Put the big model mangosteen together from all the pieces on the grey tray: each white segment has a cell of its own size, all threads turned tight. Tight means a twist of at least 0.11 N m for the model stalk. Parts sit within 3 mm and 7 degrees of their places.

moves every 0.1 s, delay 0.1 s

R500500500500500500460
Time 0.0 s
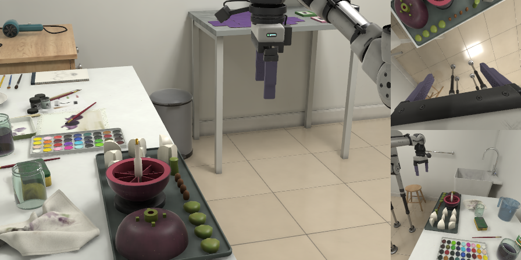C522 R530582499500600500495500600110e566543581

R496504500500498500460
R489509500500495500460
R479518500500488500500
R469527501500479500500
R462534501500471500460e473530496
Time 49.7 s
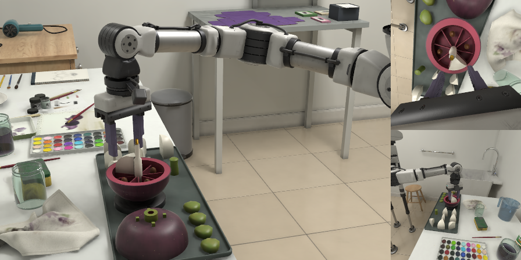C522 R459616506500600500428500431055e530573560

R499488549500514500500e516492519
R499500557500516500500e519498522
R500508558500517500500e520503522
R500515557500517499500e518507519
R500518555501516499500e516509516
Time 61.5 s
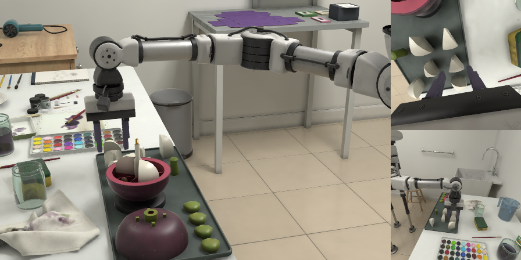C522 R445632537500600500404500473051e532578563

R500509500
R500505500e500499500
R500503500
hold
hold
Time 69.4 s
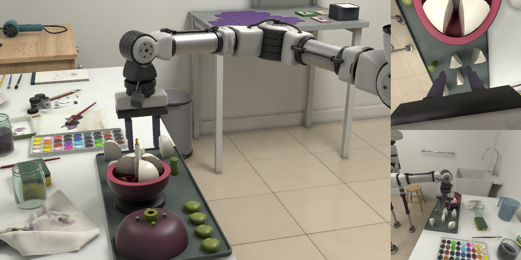C522 R465627527501600501404501473047e543575574

R500520500
R500518500
R500514500
R500509500500500501500
R500505500
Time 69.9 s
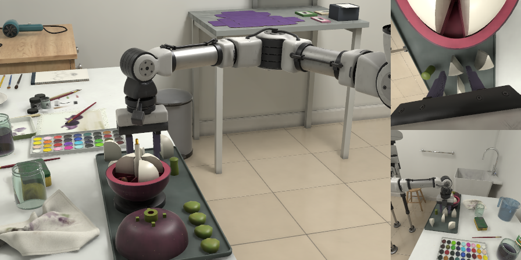C522 R465636527501600501404501473047e543580574

R500503500
R500501500
hold
hold
R500500500500500500495
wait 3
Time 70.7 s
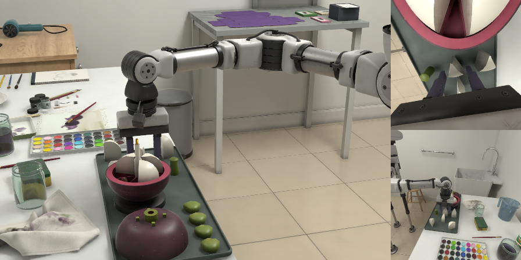C522 R465637527500600500404500473047e543581575

R500500500500500500495
hold
R500500500500500500495
hold
hold
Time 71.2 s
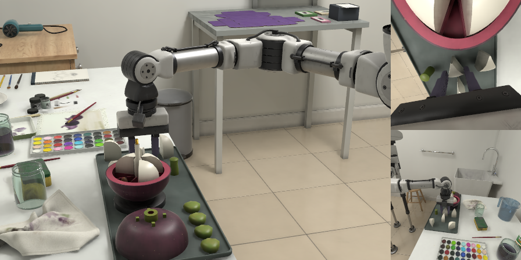C522 R465637527500600500404500473037e543581575

hold
R500496500500504500495
R500490500500512500500e499492499
R499483499500522500500e498488498
R499476497500533500500e497486497
R499473495500542500500e498485497
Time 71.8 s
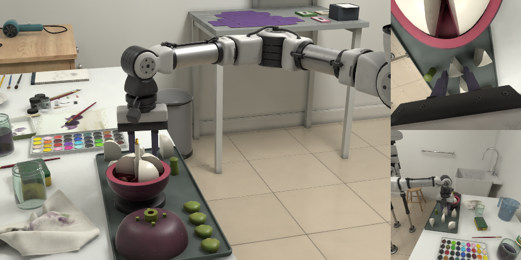C522 R465633527500600501400500490037e543578574

R498472493500547500500e496484495
R497474491500549500500e496485494
R496475489499550500500e494484492
R496478488500551500500e494484491
R496480487500551500500e493485490
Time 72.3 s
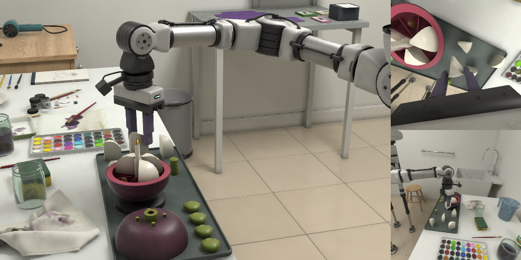C522 R464619523500600500427500568037e541570571

R496482485500550500500e492487489
R496483485500550500500e493486489
R495485484499550500500e492487488
R495486483499550500500e491489487
R495488481500551500500e491490486
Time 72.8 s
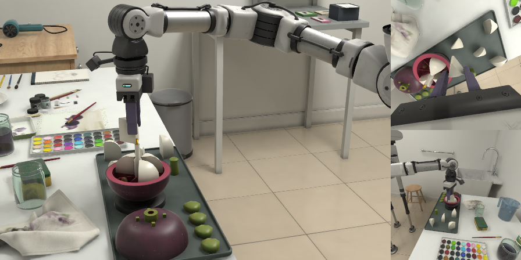C522 R462610515500600500511500599037e537562566

R495489481500551500500e491487485
R495490480500550500500e492488485
R494491479500550500500e492489484
R494493477500550500500e492489483
R494494476500551500500e492490482
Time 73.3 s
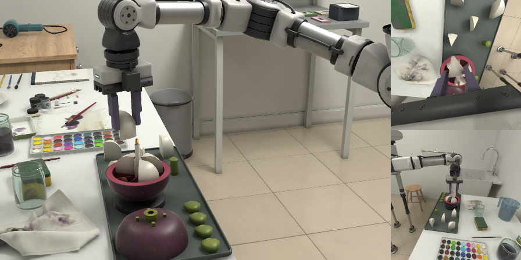C522 R459604505501600500586499551037e532557557

R495497475500551501500e491492482
R495500474500550501500e492493482
R496505476500545500500e493495484
R499510481499538500500e494498489
R502513485500531500500e500486490
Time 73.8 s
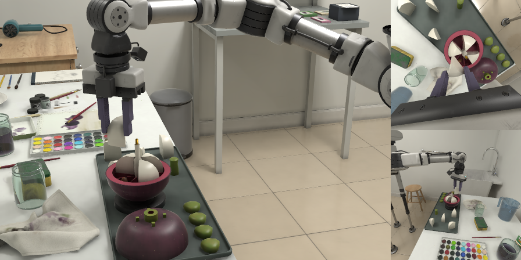C522 R457603492500600500593500464037e528552548

R504514490500524500500e510456480
R503511498500517500500e515444473
R501506504499512500500e512460478
R500502504499506500500e506483490
hold
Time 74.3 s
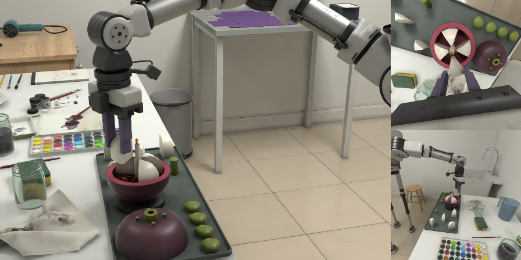C522 R458610488501600500571499430037e532535538

hold
hold
hold
R500508500
R500515500500501500500e498501497
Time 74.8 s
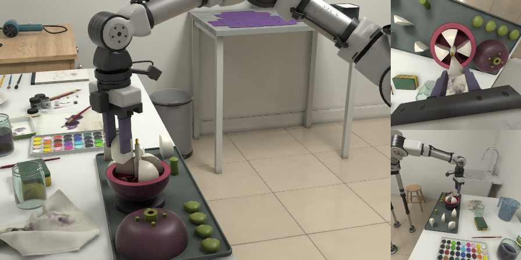C522 R458610488501600499570499429037e533534538

R500519500e498500495
R500518499e498500495
R501516500e498501497
R501513500e498501497
R500509500e499501498
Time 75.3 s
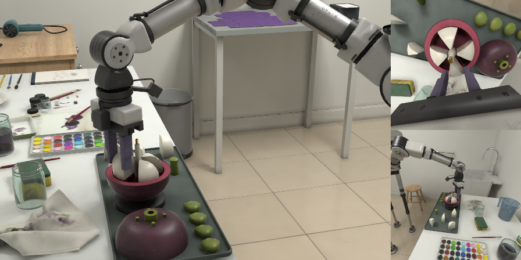C522 R458619488501600499570499428037e531535536

R500507500e499500498
R500507500
R500507500
R501508501
R500507501
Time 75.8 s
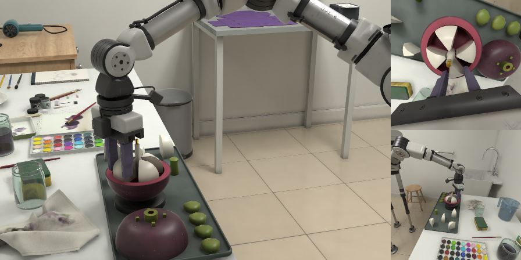C522 R458623488501600499570499428037e531535535

R500503500501500501500
Re501497496
R500501500
hold
hold
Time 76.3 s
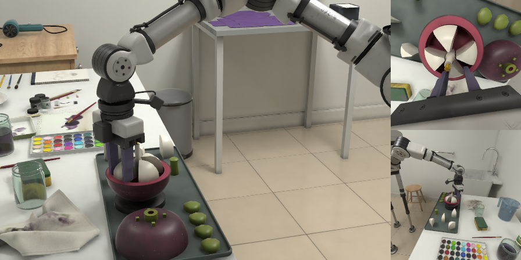C522 R458625488500600500570500428037e531535534

R500500501500500500510
R500500501500500500506
hold
hold
hold
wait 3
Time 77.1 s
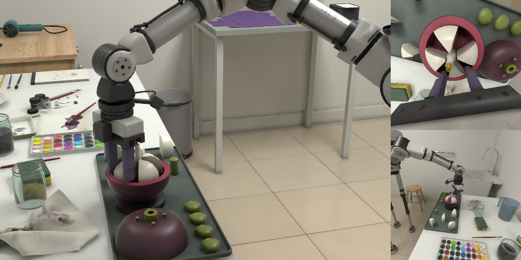C522 R458625488500600500570500428043e531535535

R500491499500497500500e501501504
R500482500500492500500e501503509
R500474501500478499500e500512518
R500470502501463499500e497523523
R498469505501454499500e494532524
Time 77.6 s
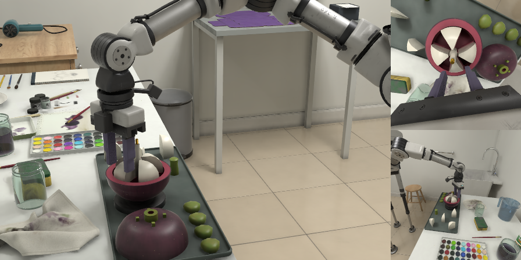C522 R458618488500600500580500440043e531537538

R498470508501450500500e492538522
R497473511501449500500e495529515
R497476513501449500500
R496478514502448500500
R496481516502448501500e502499505
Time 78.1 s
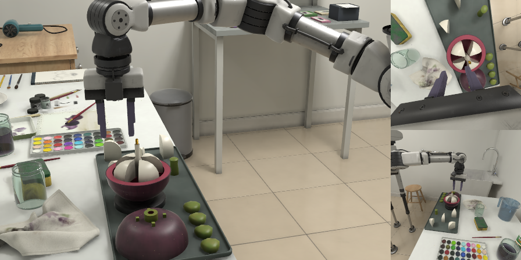C522 R457603493500600502597500525043e529551548

R495486519501449501500e504500508
R495491521501449501500e504503510
R495498522501448501500e505508513
R494502522501448501500e505509513
R495508521500449501500e505509513
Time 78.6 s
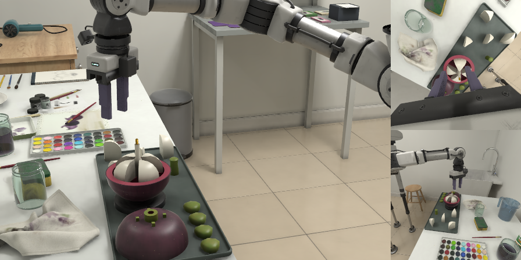C522 R454596503496600502536500593043e531553553

R495512520500449501500e506509513
R496517517500449501500e504513512
R496520515500449501500e503517511
R497522512499448501500e503519510
R498523511499448501500e501521508
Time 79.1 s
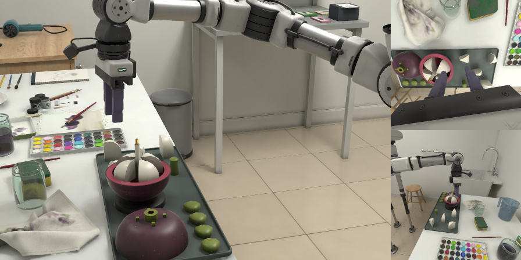C522 R452603512495600496446500584043e533559559

R498526509499449501500e499521505
R499528507499450501500e498520503
R500529505499453501500e498520502
R500528503499458500500e498519500
R500523501499468500500e498515499
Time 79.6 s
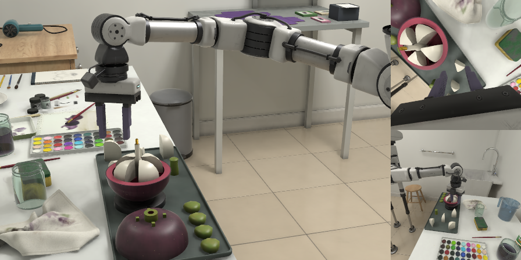C522 R451617517500600491400500508043e532570562

R500517501499479500500e497509498
R500509501500489500500
hold
hold
hold
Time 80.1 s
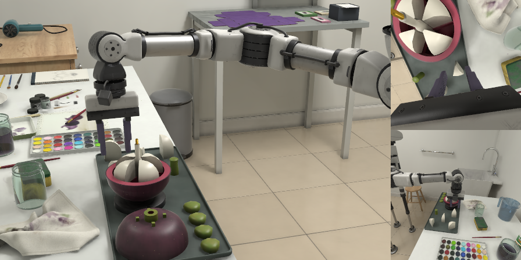C522 R451625517504599490404501473043e531575561

R500501500500500500485
R500503500
R500504500
R500504500
R500504500
R500506500
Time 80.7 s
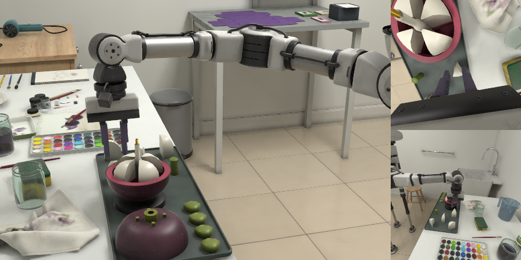C522 R451626517504599490404501473028e531575561

R500509500
R500511500
R500510500
R500508500
R500504500500501501500
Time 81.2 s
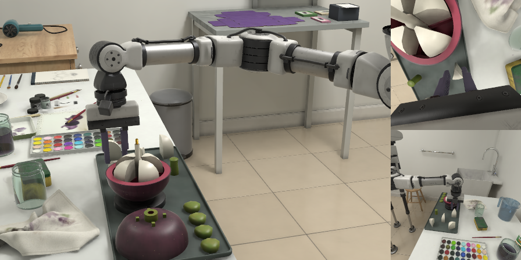C522 R451631517504599490404501473028e531578562

hold
hold
hold
R500500500500500500497
hold
hold
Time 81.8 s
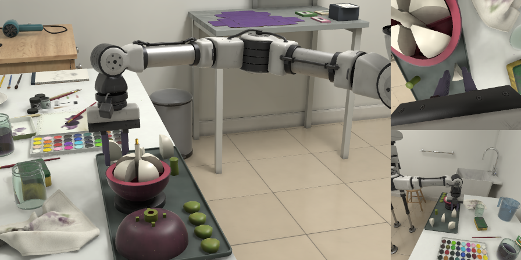C522 R451632517503599490403500474028e532579562

R500500500500500500497
hold
R500500500500500500497
hold
R500500500500500500497
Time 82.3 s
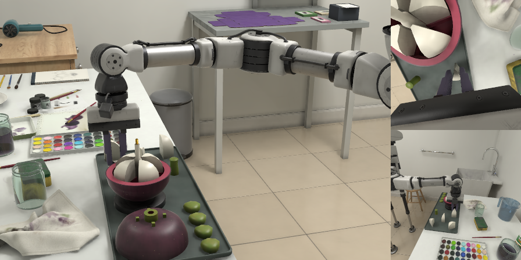C522 R451632517503599490403500474018e532579562

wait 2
R500499500
R500491500500502500500
R501481499500506500500
R503467498500518500500e504480503
R506458496500532499500e506474504
R512455492500542500500e509473507
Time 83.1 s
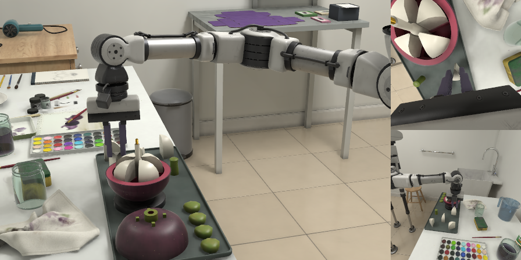C522 R451624517501599490401500486018e532574563

R518459487500547500500e512475509
R522465484500549500500e514474509
R526472481499550499500e513475507
R530479478499550499500e513476506
R532485476500549500500e512476503
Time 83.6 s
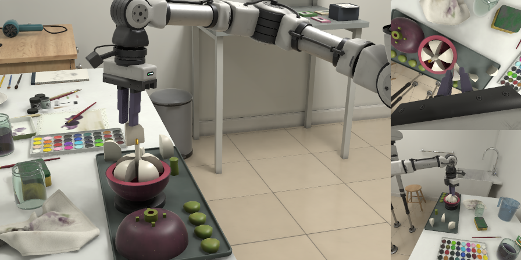C522 R461604510493599493424500565018e539560567

R531492474500546500500e508478499
R527499474499541499500e503482495
R514506477499532499500e497488491
R501510482500524499500
R491509490500518500500
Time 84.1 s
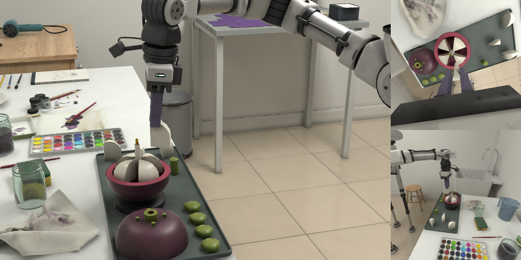C522 R475601498490599499491500600018e542550566

R486506497499513500500
R490504501499507500500
hold
hold
hold
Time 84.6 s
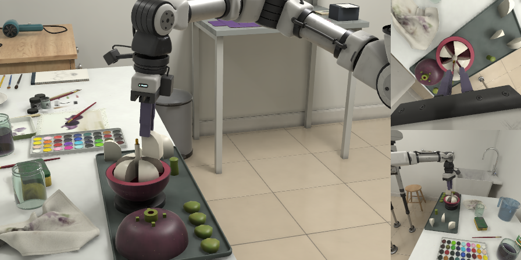C522 R471604495490600501511500599018e538551562

R500507500
R500515499
R500519500
R500519500e498506501
R500516500501500500500
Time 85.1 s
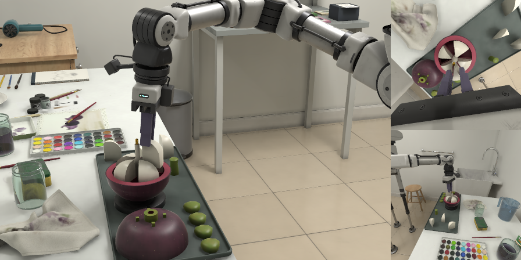C522 R471610495490600501511500599018e538553563

R501512500
R501509500
R500508500
R500507500
R500507500
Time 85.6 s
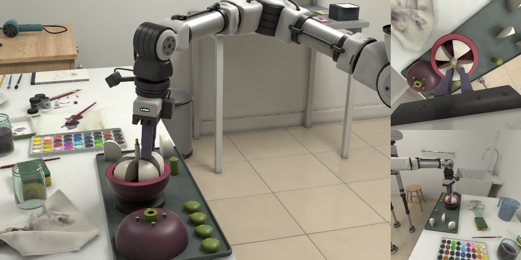C522 R471616495490599502511499599018e537555563

hold
hold
hold
R500500500500500500508
hold
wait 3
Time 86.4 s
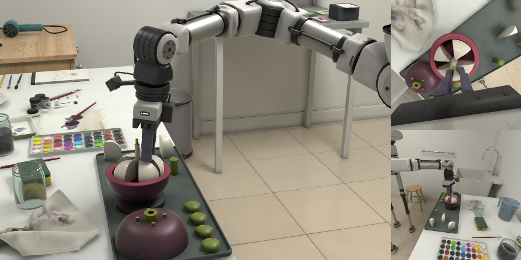C522 R471618495490599502511499599018e537556563

hold
hold
hold
R500490500
R500479502500502500500
R500467507500506500500e507483500
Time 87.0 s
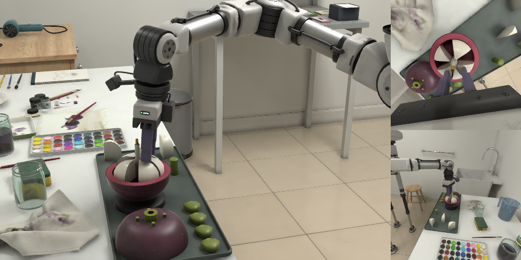C522 R471616495490599502511499599026e537556563

R501461516500510500500e509487504
R501467531500514500500e514498514
R502481545500516500500e519501520
R503497555500518500500e525500524
R503509558500520500500e526504525
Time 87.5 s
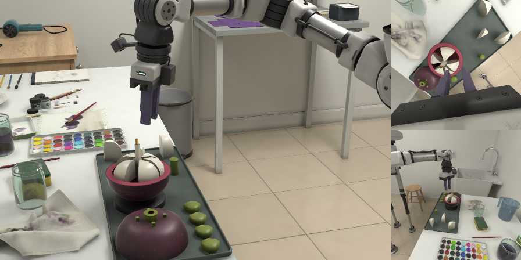C522 R472600508490599503530500595026e543552568

R503519558500521500500e524508523
R503526557500522500500e523510521
R503529555500521500500e521512519
R503531553500519500500e518513516
R502531548500517500500
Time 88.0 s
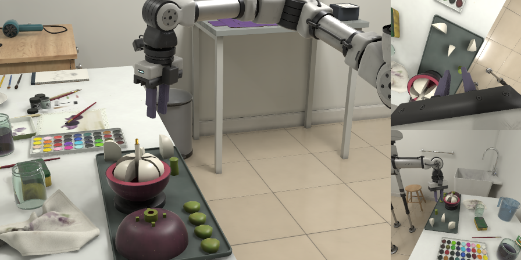C522 R472610538492599506564500577026e556556580

R502529541500514500500
R502523529501509500500
R501517518501505500500
R500509508
hold
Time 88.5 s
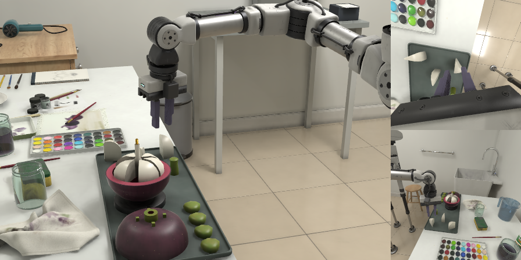C522 R473624557494599508579500561026e561563586

R500500500500500500500
hold
R500501500
R500505499
R500510499
R500513500e499502500
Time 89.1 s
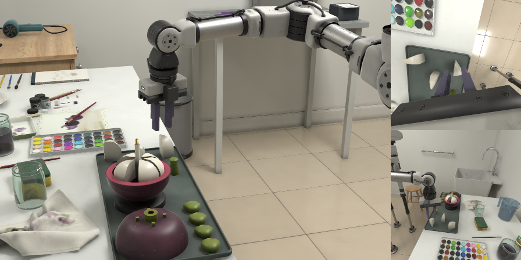C522 R473626557494599508579500561026e561564586

R500514500
R500510500
R500507500
R500503501
R500501500
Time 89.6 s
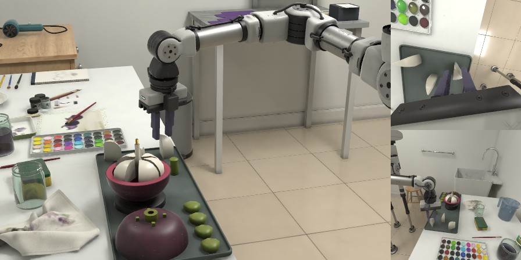C522 R473631557494599508579500561026e561566586

hold
hold
R500500500500500500496
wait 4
R500500500500500500496
hold
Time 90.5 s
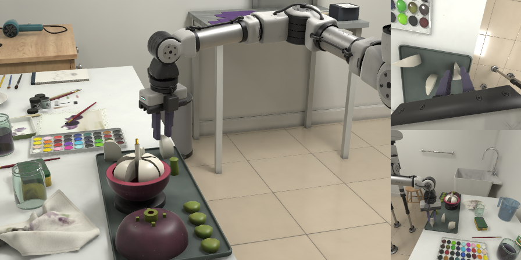C522 R473632557494599508579500561018e561566586

R500500500500500500496
hold
hold
R500495499500497500500
R499486497500490500496
R498476489500479500500
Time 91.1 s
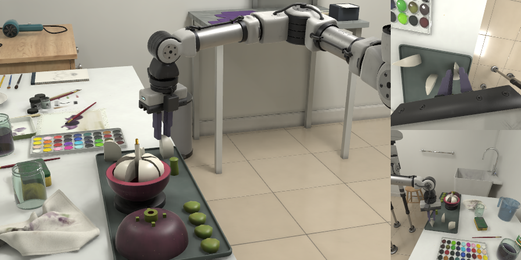C522 R473631557494599508578500562017e561566586

R496468479500466500500e497489496
R494467470500455500500e492488493
R493470465500450500500e489492492
R493474462500448500500e486497491
R494478462500448500500e484500490
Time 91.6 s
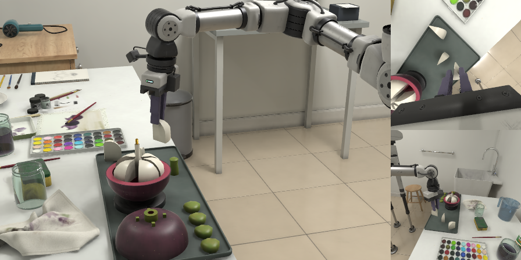C522 R471616545490599503525500597016e559561584

R494481461500448500500e481501488
R494483461500447500500e479501486
R494486459500447500500e477503484
R495488457500448500500e475504481
R495491456500450500500e473504478
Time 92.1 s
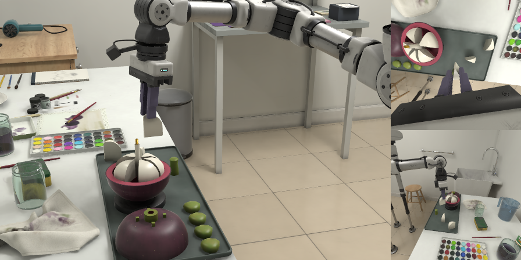C522 R468606524492599493434500575016e549562577

R495495455500454500500e473504476
R496499461500463500500e477504478
R497502470500475500500e484503483
R498502482500486500500
hold
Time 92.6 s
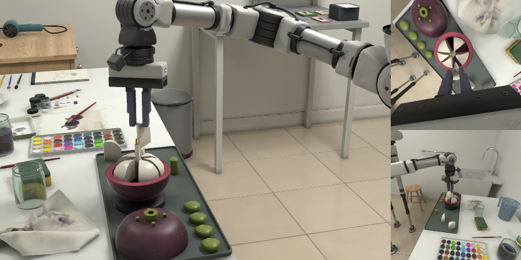C522 R466604503499600490401501511016e536564565

R500500499
hold
hold
R500508500
R500515500
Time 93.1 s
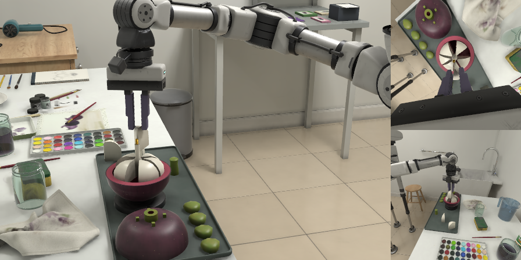C522 R466604501500600490400500506016e535564564

R500519500
R501519500
R500516500
R500512501
R500510500
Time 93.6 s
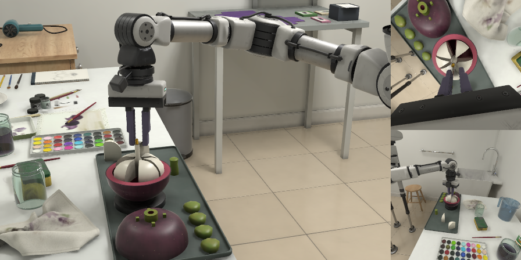C522 R466613501500600490400500506016e535569565

R500508500e501500501
R500507500
R500506500
hold
hold
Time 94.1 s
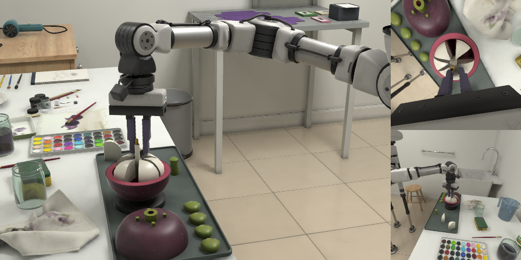C522 R466617501500600490400500506016e535571566

hold
R500500500500500500510
R500500500500500500507
hold
hold
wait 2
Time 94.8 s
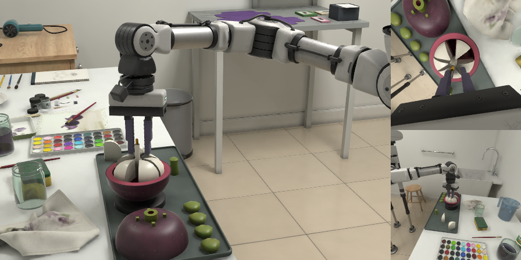C522 R466617501500600490400500506023e535571566

hold
hold
R498493505500503500500
R494486512500508500500
R486486526500515500500
R479492540500523500500e505494505
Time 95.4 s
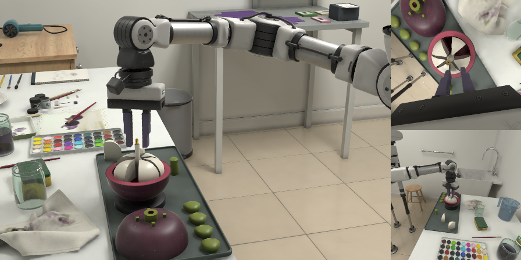C522 R465614505499600490401500514023e536569566

R474501549500529500500e506497506
R472508553500533500500e505500505
R471513553500535500500e502503502
R472516552500535501500
R475518548500531501500
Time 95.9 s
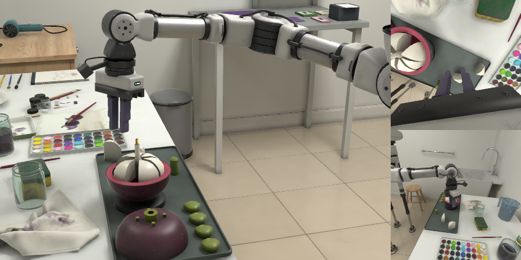C522 R450616531494599492425501566023e538569568

R478518542501525500500
R483516530501517500500
R490513518500510501500
R495508509
hold
